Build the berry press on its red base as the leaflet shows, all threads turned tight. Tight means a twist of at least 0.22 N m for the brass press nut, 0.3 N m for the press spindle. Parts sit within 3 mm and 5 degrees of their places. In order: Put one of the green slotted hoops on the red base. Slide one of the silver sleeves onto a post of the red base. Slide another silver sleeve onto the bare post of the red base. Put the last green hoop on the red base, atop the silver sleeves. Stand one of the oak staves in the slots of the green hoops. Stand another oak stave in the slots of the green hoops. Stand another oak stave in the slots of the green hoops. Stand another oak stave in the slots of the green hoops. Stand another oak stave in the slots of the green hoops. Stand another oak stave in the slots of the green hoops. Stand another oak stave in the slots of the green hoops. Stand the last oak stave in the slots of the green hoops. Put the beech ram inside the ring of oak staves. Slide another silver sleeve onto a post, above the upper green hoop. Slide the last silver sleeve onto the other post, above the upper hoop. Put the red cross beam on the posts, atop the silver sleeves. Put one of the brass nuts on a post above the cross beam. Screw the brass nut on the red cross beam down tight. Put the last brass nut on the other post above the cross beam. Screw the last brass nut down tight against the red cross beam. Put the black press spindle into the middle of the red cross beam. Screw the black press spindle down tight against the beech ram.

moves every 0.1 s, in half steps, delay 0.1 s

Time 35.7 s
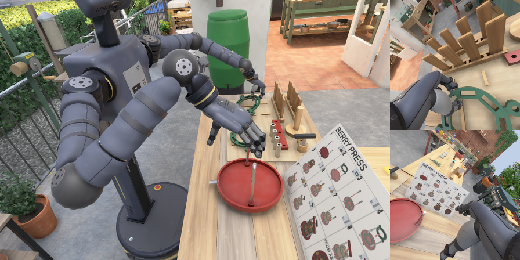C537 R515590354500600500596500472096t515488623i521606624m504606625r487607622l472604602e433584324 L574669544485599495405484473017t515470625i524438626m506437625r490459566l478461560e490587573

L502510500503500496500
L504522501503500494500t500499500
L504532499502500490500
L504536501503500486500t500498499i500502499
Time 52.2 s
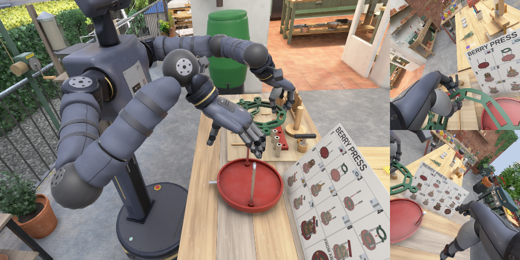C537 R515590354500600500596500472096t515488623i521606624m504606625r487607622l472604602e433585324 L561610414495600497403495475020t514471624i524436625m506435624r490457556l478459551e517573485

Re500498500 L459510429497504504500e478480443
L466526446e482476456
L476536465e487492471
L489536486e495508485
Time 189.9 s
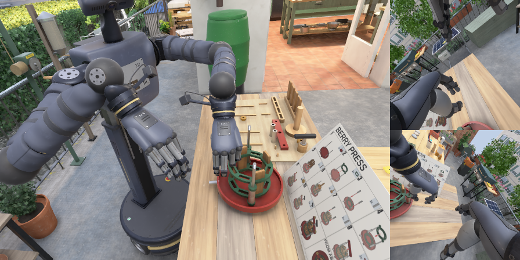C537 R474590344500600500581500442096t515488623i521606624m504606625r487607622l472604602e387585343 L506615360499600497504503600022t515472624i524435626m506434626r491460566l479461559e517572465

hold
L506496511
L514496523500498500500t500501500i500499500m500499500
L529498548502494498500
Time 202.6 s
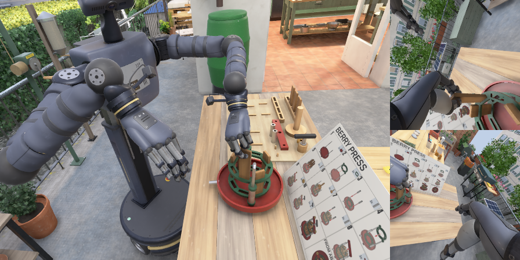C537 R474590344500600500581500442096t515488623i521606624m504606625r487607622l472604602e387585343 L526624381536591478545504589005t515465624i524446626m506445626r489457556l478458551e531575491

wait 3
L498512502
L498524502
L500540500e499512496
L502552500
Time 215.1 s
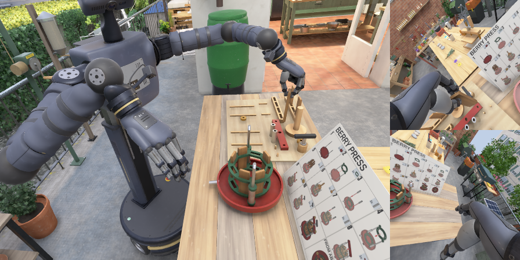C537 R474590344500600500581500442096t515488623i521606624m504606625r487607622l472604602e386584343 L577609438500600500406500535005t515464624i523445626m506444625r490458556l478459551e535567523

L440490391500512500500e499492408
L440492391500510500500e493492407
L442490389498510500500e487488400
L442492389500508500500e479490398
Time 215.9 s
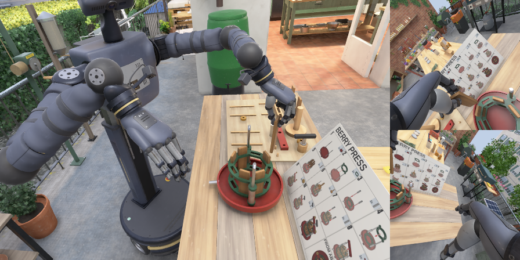C537 R473590344500600500581500442096t515488623i521606624m504606625r487607622l472604602e387585343 L552608391500600500412500547005t515464624i523445626m506444625r490458556l478459551e528566483

L491554482
L500544498
L502528502500502500500
L500512502
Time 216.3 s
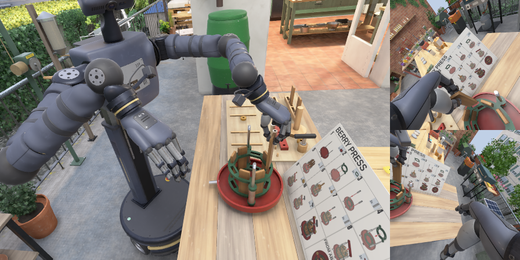C537 R474590344500600500581500442096t515488623i521606624m504606625r487607622l472604602e387585343 L550618387500600500412500548005t515464624i523445626m506444625r490458556l478459551e527571481

hold
hold
hold
hold
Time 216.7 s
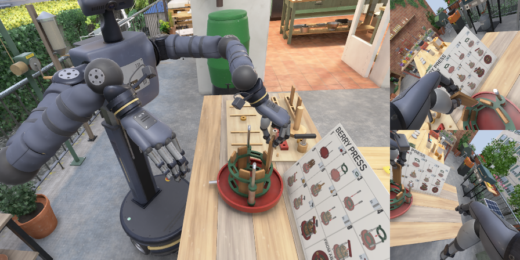C537 R474590344500600500581500442096t515488623i521606624m504606625r487607622l472604602e387585343 L550619387500600500412500548005t515464624i523445626m506444625r490458556l478459551e527572481

L502502500500498500500
L502504500500496498500
L500506500500496498500
L498506500500496500500
L500504500
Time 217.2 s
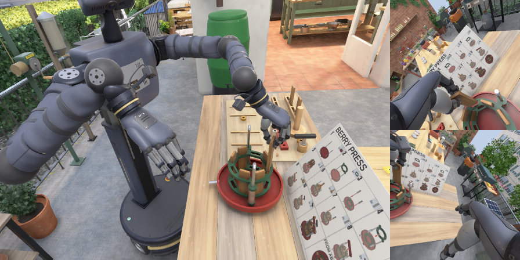C537 R474590344500600500581500442096t515488623i521606624m504606625r487607622l472604602e387585343 L550620387501600500411500546005t515464624i523445626m506444625r490458556l478459551e527572480

L500504500
L500506500
L500508500
L500512500e500502500
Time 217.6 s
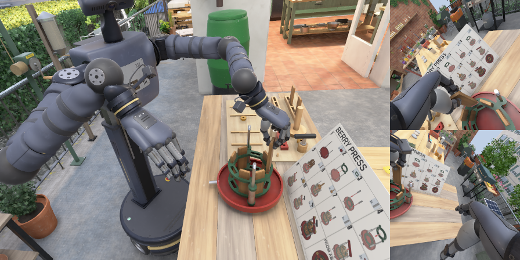C537 R474590344500600500581500442096t515488623i521606624m504606625r487607622l472604602e387585343 L550622387500600500411500545005t515464624i523445626m506444625r490458556l478459551e527573480

L500516500
hold
L500504502
hold
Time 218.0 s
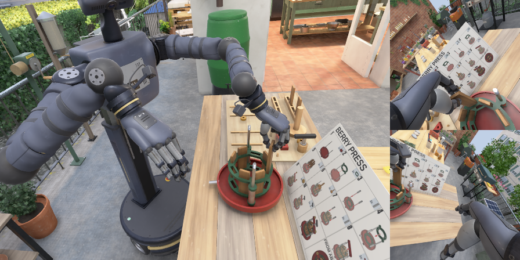C537 R474590344500600500581500442096t515488623i521606624m504606625r487607622l472604602e387584343 L550624387500600500411500545005t515464624i523445626m506444625r490458556l478459551e527574480

hold
hold
L500510500
L500524500
L500542500
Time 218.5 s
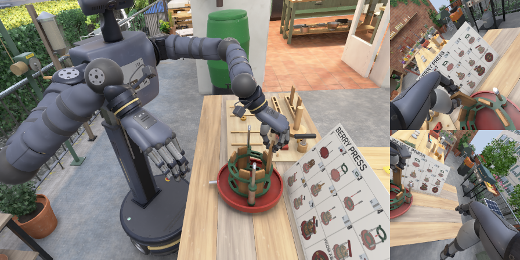C537 R474590344500600500581500442096t515488623i521606624m504606625r487607622l472604602e387584343 L550627387500600500411500545005t515464624i523445626m506444625r490458556l478459551e527575480

L500552500
L500554500e498522500
L500550500e498520502
L500536502e498516498
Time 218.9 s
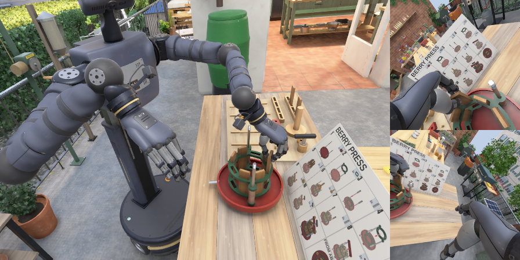C537 R474590344500600500581500442096t515488623i521606624m504606625r487607622l472604602e387585343 L550638387500600500411500545005t515464624i523445626m506444625r490458556l478459551e527580479

L500522502
L500512500
L500510500
L500510500
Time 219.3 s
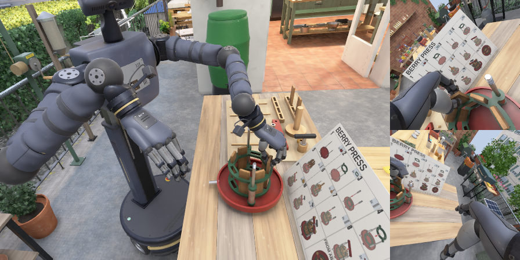C537 R474590344500600500581500442096t515488623i521606624m504606625r487607622l472604602e387585343 L550642387500600500411500545005t515464624i523445626m506444625r490458556l478459551e526582479

L500512502
L500514502
L500516500
L500510500
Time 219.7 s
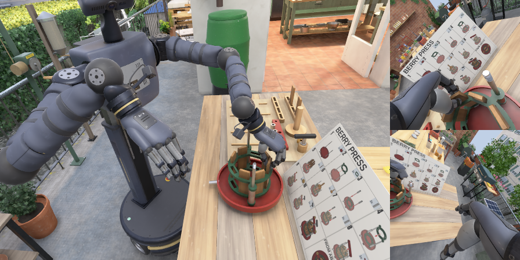C537 R474590344500600500581500442096t515488623i521606624m504606625r487607622l472604602e387585343 L550645387500600500411500545005t515464624i523445626m506444625r490458556l478459551e526584479

hold
hold
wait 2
L500504500
L500510500
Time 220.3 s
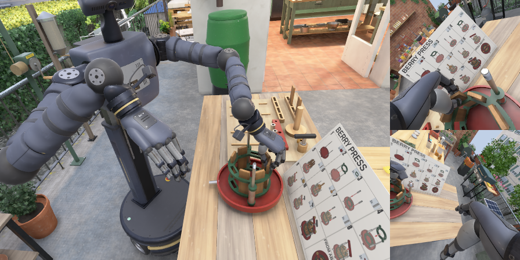C537 R474590344500600500581500442096t515488623i521606624m504606625r487607622l472604602e387585343 L550645387500600500411500545005t515464624i523445626m506444625r490458556l478459551e526584479

L500514500
L500512500t501489497i499508497m500506497r500499500
Lt500496499i500503499m500502499r500499500
Lt500501500i500499500m500499500r500501500
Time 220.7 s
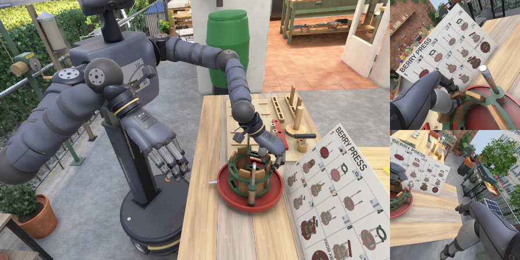C537 R473590344500600500581500442096t515488623i521606624m504606625r487607622l472604602e387585343 L550647387500600500411500545006t515465625i524445626m506444625r490457556l478459551e526585479

Lt500502500i500497500m500497500r500501500
Lt500503500i500496500m500496500
L500502500t500504500i500495500m500496500
Lt500506500i499491500m500493500r500500503l500500503
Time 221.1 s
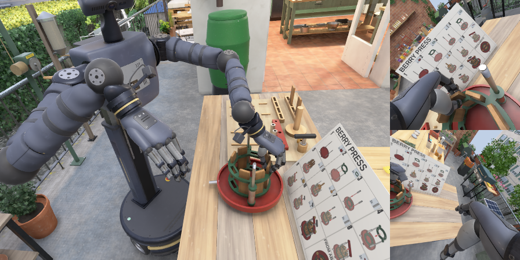C537 R474590344500600500581500442096t515488623i521606624m504606625r487607622l472604602e387585343 L550648387500600500411500545013t514468625i524441626m506440625r490458556l478459551e526586479

Lt501504500i500493500r500501504l500501503
Lt501502500i500496500r500501507l501502506
Ll500501504
L500496500r500501504l500500503
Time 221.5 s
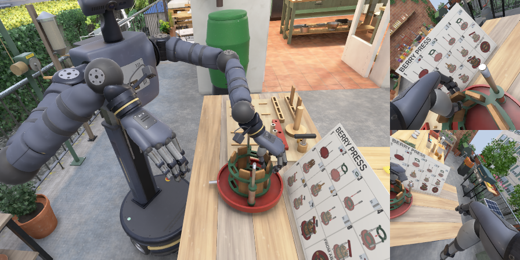C537 R474590344500600500581500442096t515488623i521606624m504606625r487607622l472604602e387585343 L550648387500600500411500545023t515472625i524435626m506435625r490459563l478461556e526586479

L500486500r500500502l500500502
L501470504r500500502
L511448518r500500502
L523436539i500499500m500499500l501500501e523458541
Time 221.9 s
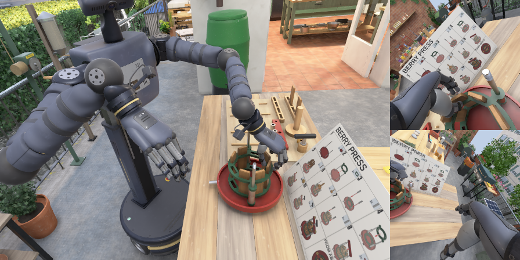C537 R473590344500600500581500442096t515488623i521606624m504606625r487607622l472604602e387585343 L551642389500600500411500545023t515472625i524435626m506435625r490460565l478461558e527583481

L543454573502496498500l501500501
L558484601502492498500
L566502611504490501500
L566506611504490501500e521492592
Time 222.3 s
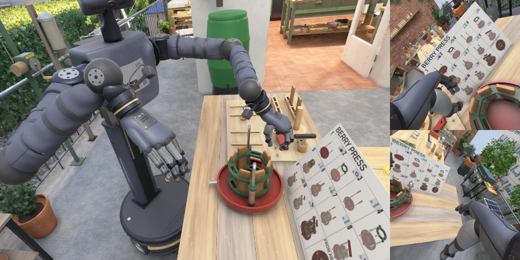C537 R474590344500600500581500442096t515488623i521606624m504606625r487607622l472604602e387584343 L563636408501600502409500541024t515472625i524434626m506434625r490460566l479461559e533579498

L564506610506490499500
L564504610506490499500
L566502611506488499500
L566506613506488499500e500492573
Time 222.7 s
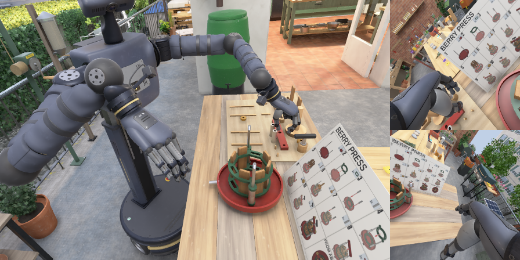C537 R474590344500600500581500442096t515488623i521606624m504606625r487607622l472604602e387585343 L577637432502600506406500533024t515472625i524434626m506434625r490460566l479461559e536578517

L566506611506486499500
L566506611507486497500
L564506610507488497500
L564504610506488499500
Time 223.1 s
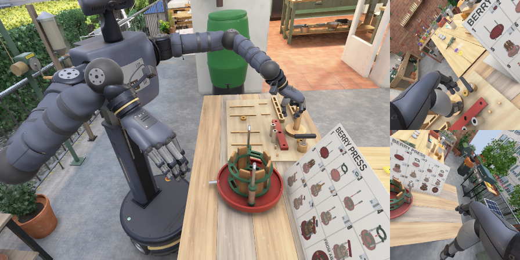C537 R474590344500600500581500442096t515488623i521606624m504606625r487607622l472604602e387585343 L591638456502599510403500524024t515472625i524434626m506434625r490460566l479461559e534578531

L566504611506488499500e488494553
L566504611505488497500e490494543
L566504611505488497500e488500540
L564506610504490499500e492502531
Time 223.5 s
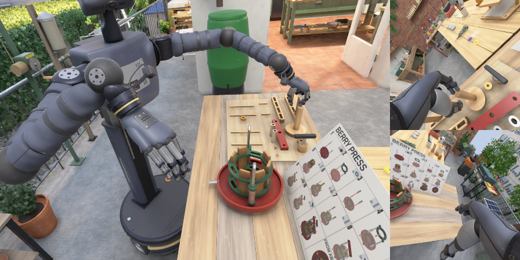C537 R474590344500600500581500442096t515488623i521606624m504606625r487607622l472604602e387584343 L606639480502599514401500515024t515472625i524434626m506434625r490460566l479461559e532577541

L562504604504492499500
L556502592504494499500
L545510574502496498500
L532514555502496498500
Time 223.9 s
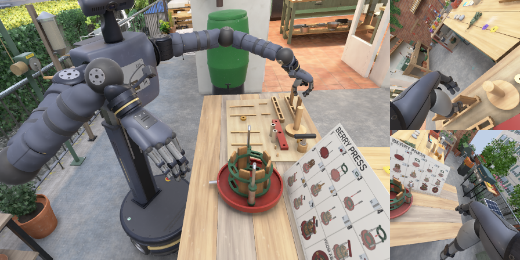C537 R474590344500600500581500442096t515488623i521606624m504606625r487607622l472604602e387585343 L618641500501599517401500511024t515472625i524434626m506434625r490460566l479461559e531578545

L518516532
L506518511
L500512500
hold
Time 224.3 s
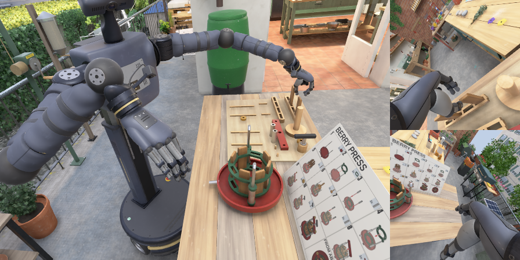C537 R474590344500600500581500442096t515488623i521606624m504606625r487607622l472604602e387585343 L620644505502598518400500510024t515472625i524434626m506434625r490460566l479461559e531580545

L500500500
hold
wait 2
L498512500
L498524500
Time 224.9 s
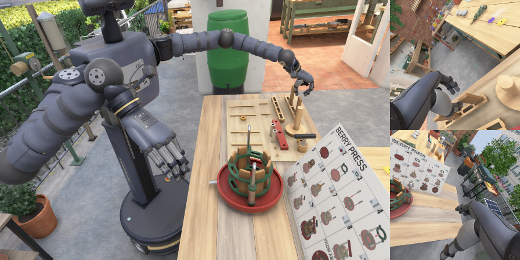C537 R474590344500600500581500442096t515488623i521606624m504606625r487607622l472604602e387585343 L620645505502598518400500510024t515472625i524434626m506434625r490460566l479461559e531580545

L500536500500498500500
L500540500
L500536500e502508490
L500522500
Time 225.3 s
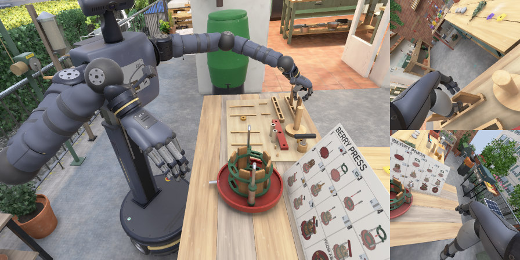C537 R474590344500600500581500442096t515488623i521606624m504606625r487607622l472604602e387585343 L620653505501598518400500509024t515472625i524434626m506434625r490460566l479461559e531583543

L500510500
hold
hold
Lt500494500i500506500m500504500
Lm500505500
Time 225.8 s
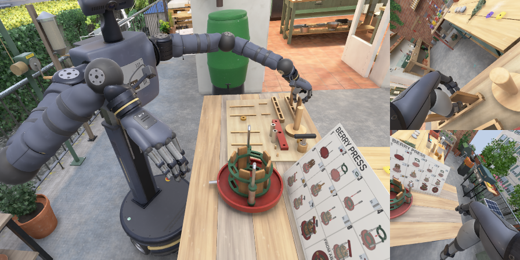C537 R474590344500600500581500442096t515488623i521606624m504606625r487607622l472604602e387585343 L620654505502598518400500509024t515472625i524434626m506434625r490460566l479461559e531583542

Lt500494500i500507500m500505500
Lt500494500i500507500m500505500
Lt500494500i500507500m500505500
Lt500494500i500507500m500505500
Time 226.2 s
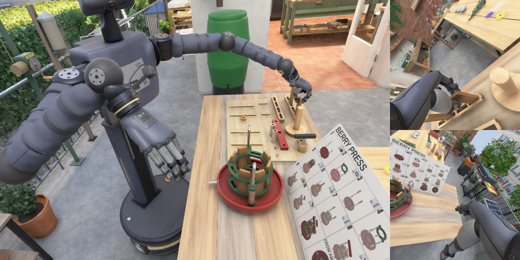C537 R474590344500600500581500442096t515488623i521606624m504606625r487607622l472604602e387585343 L620654505502598518400500509009t515465625i524442626m506440625r490460566l479461559e531583542

Lt500499499i500502499m500505500
Lt500492497i499505498m500502499
Lt501485495i498507497m500504497r500500497l500500498
Lt502479492i498509496m499505496
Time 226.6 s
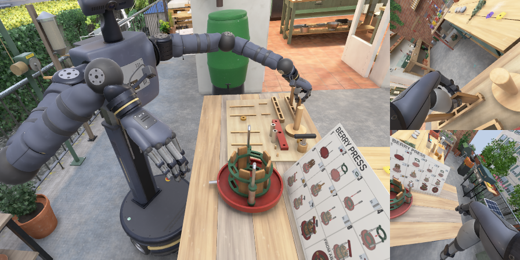C537 R474590344500600500581500442096t515488623i521606624m504606625r487607622l472604602e387585343 L620654505502598518400500509007t515465625i524444626m506443626r490460566l479461559e531583542

Lt502481493i498510496r500500497l501500497
Lm499507497r500500497
Lt502483494r500500497l501499498
Ll500500498
Lr500500497l500500498
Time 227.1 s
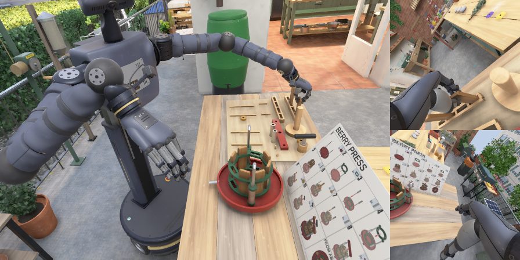C537 R474590344500600500581500442096t515488623i521606624m504606625r487607622l472604602e387585343 L620654505502598518400500509005t515463625i525444626m506442625r490460561l479460555e531583542

L500496500
L500484500r500499497l500499498
L498468500
L498438502
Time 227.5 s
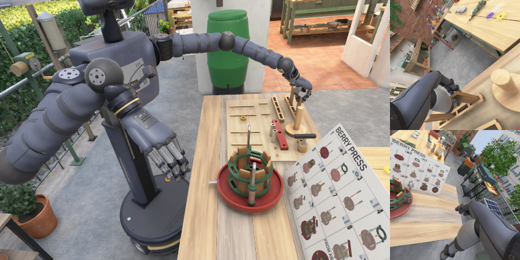C537 R474590344500600500581500442096t515488623i521606624m504606625r487607622l472604602e387585343 L620651504502598518400500509005t515463625i525444626m506442625r490459558l478460553e531582543

L500408502t503483494i497511496r500499498l500499498
L500382500
Re502500500 L497374495500502500500e496454511
L484384468500510500500r500498499e497456506
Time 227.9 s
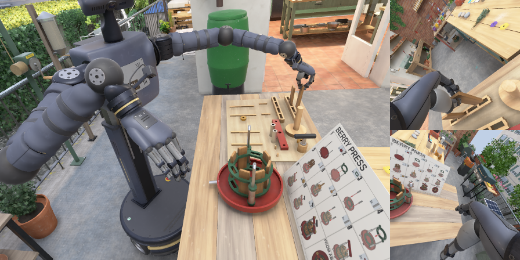C537 R474590344500600500581500442096t515488623i521606624m504606625r487607622l472604602e387585343 L620628504502598517400501509005t515463625i525444626m506442625r490459556l478459551e530574547

L469404439500522502500e498464500
L456432412500536502500
L449458394500546500500
L447474394500550500500
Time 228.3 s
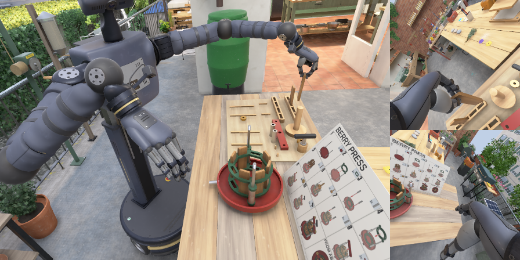C537 R474590344500600500581500442096t515488623i521606624m504606625r487607622l472604602e387585343 L611612487506598516406500533005t515463625i525444626m506442625r490457556l478459551e530569546

L450480403500552500500
L452482411500552502500e503492486
L453484418500552502500e506494481
L452484423500552500500e506494481
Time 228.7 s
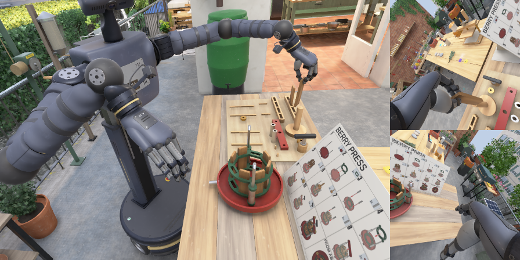C537 R474590344500600500581500442096t515488623i521606624m504606625r487607622l472604602e387585343 L601608467511598513425500567005t515463625i525444626m506442625r490457556l478459551e531568542

L451488427498552500500
L450490429498554500500
L450494433500554502500
L449494435500552502500
